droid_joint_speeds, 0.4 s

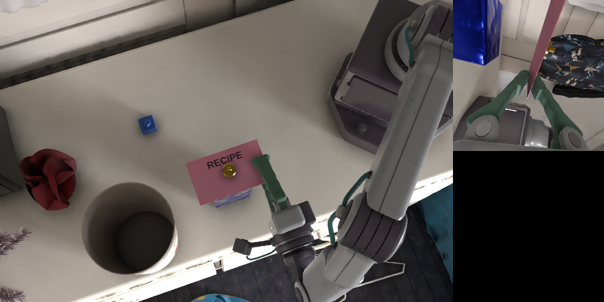R joints 0 77 91 -48 97 82, 270 -162 155, -68 -73 -2, -1 -1 100, 1. Camera 496 -117 997, -25 -12 -96, -44 90 0

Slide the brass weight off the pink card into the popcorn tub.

[0.06, -0.29, -0.22, -0.28, 0.27, -0.47, 1.00]
